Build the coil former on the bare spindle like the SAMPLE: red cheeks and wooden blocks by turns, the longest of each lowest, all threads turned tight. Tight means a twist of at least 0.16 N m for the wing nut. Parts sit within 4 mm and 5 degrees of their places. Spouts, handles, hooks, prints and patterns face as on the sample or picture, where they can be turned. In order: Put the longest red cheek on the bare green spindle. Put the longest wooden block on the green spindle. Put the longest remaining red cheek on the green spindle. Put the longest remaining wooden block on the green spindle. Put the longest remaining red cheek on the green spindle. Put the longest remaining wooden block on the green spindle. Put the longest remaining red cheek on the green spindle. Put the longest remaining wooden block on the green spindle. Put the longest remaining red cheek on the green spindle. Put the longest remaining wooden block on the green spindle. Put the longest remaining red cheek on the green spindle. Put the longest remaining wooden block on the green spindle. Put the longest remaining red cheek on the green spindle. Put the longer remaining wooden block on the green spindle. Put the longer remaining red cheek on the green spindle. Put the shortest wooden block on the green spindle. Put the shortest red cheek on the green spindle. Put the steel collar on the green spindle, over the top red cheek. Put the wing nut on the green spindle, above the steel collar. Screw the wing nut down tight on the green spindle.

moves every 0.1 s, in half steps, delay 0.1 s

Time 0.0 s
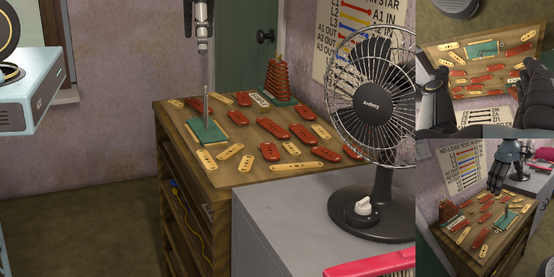C525 R492588603499600500493500600152t500408676i530590678m500590678r470590678e427444543

hold
R502502499500502500500t500503500i500497500m500497500r500497500
R506504500500504500500t500507500i500493500m500493500r500493500
R516510502500510500500t500510500i500490500m500490500r500490500
R524518504500518500500t500510499i500490499m500490499r500490499
R534528504500524500500t500509499i500490499m500490499r500490499
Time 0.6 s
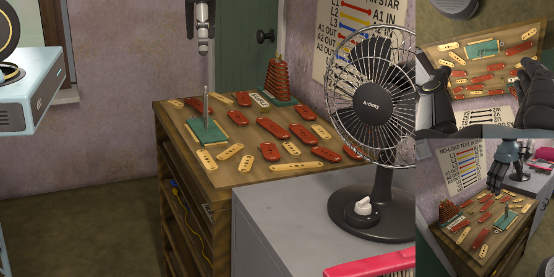C525 R493589603499600499497500600145t500414677i530583679m500583679r470583679e428445544

R540536506502528500500t500508500i500490500m500490500r500490500
R544542507502530500500t500507500i500490500m500490500r500490500
R546548505500532498500t500507500i500489500m500489500r500489500
R546550505500532498500t500507500i500489500m500489500r500489500
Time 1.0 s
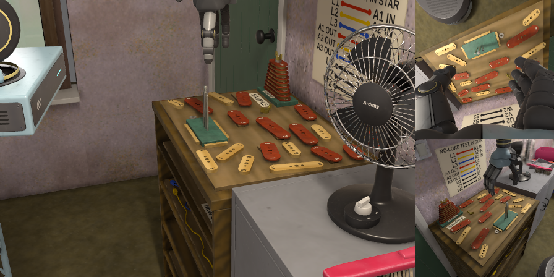C525 R501596604499600500516500599122t500425676i530570678m500570678r470570678e434450549

R544552507500532498500t500507499i500488500m500488500r500488500
R546552505502532499500t500508499i500488500m500488500r500488500
R546554507502530499500t500509499i500488500m500488500r500488500
R544554505500530498500t500509500i500489500m500489500r500489500
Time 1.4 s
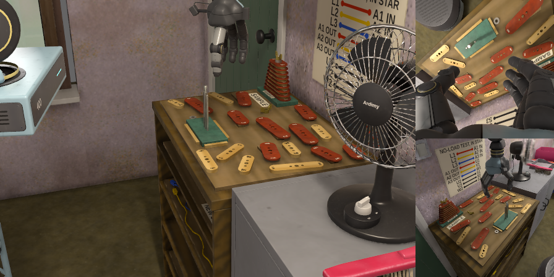C525 R511608606499600500541500591097t500434676i530554678m500554678r470554678e444460558

R544554505500532498500t500510500i500489500m500489500r500489500
R544552505502532499500t500511500i500489500m500489500r500489500
R546552505502532499500t500511500i500495500m500495500r500495500
R546552505500530498500t500510500i500495500m500495500r500495500e529550534
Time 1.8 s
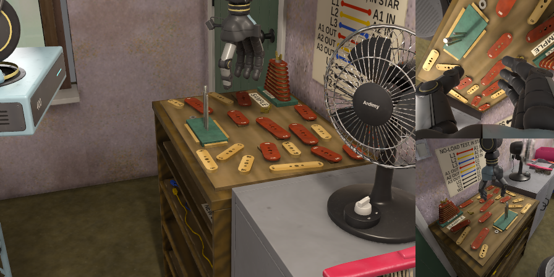C525 R519618607500600500558500582076t500443676i530543678m500543678r470543678e449467563

R544554507500530498500t500511500i500496500m500496500r500496500e528552536
R544554507500532498500t500511500e529552532
R546552505502532499500t500504500e530552528
R544548505502532499500t500513498i500492499m500492499r500492499e529552526
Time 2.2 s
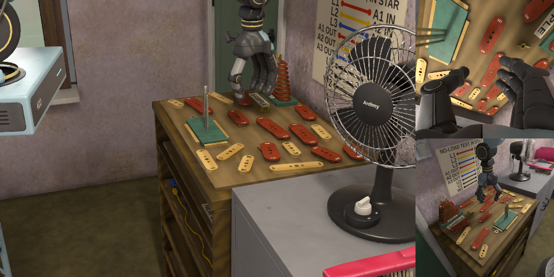C525 R530631608500600500577500564057t500457676i530537678m500537678r470537678e458480571

R544544507500530498500t500502500i500499500m500499500r500499500
R540536506500528498500t500502500i500499500m500499500r500499500
R536530503500526498500t500499501i500503501m500503501r500503501
R529520501500520498500i500502500m500502500r500502500
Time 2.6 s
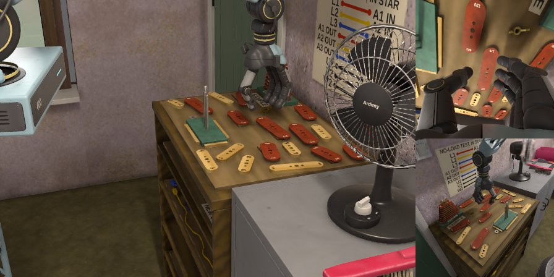C525 R538639609501600500587499549050t500461675i530534678m500534678r470534678e461488575

R518512502500512498500
R510506502500506498500
hold
hold
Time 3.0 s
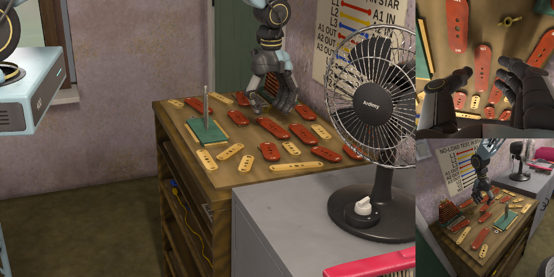C525 R542642610501600500592499539052t500461676i530536678m500536678r470536678e463493577

hold
R497504497t500501500
R493510496
R491520496501500502500
R492530498
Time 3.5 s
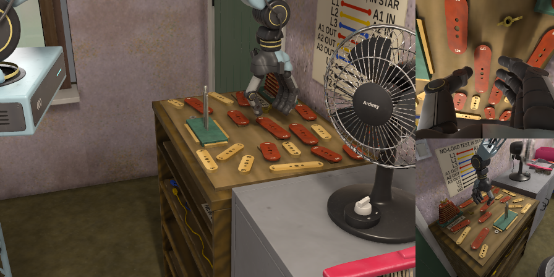C525 R542643610502600500592498539052t500461676i530536678m500536678r470536678e463493577

R497536497
R498536500
R500530500
R500524500
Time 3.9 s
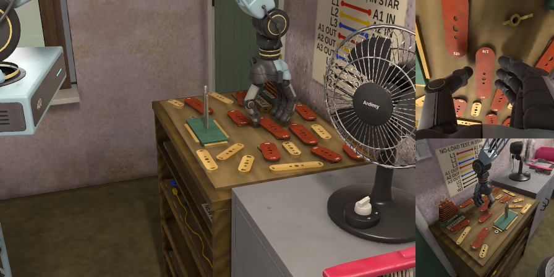C525 R540650609501600501592499539051t500462676i530536678m500536678r470536678e466497577

R500516500
R498510500
hold
hold
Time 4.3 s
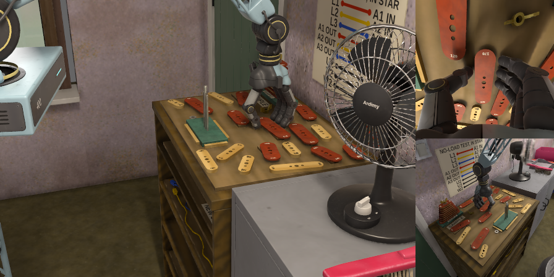C525 R540653609500600501592499539051t500462676i530536678m500536678r470536678e467499578

Rt500503500i500497500m500497500r500497500
Rt500507500i500493500m500493500r500493500
Rt500504500i500490500m500490500r500490500
Rt500505500i500495500m500495500r500495500
